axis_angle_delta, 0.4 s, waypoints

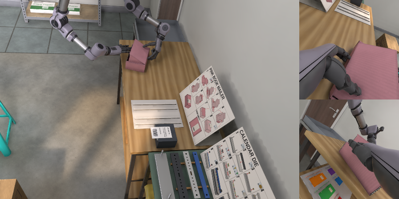R 288 -67 831, 25 37 -89, 48 75 45, 28, tips 56 104 74, 30 143 97, 5 150 106, -20 143 100, -44 122 86. L 465 27 883, -69 -37 -63, -70 56 44, 87, tips 15 5 124, 25 -95 126, 5 -98 125, -11 -40 67, -27 -38 60. Base. Camera 940 -1434 2039, -17 66 -73, 91 39 14

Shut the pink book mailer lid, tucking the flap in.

right position: -0.3 -0.1 -0.8; rotation: -0.35 0.72 -0.60 0.9; gripper: 2.8; thumb: 0.0 0.0 0.0; index: 0.0 -0.1 0.0; middle: 0.0 0.3 -0.4; ring: 0.0 0.0 0.0; little: 0.0 0.0 0.0
left position: -0.5 0.0 -0.5; rotation: -0.61 -0.36 0.70 1.0; gripper: 7.2; thumb: 0.1 -0.3 0.0; index: 0.0 0.3 0.1; middle: 0.0 0.0 -0.1; ring: 0.0 0.1 -0.1; little: 0.0 0.0 0.0
base: 0.0 0.0 0.0
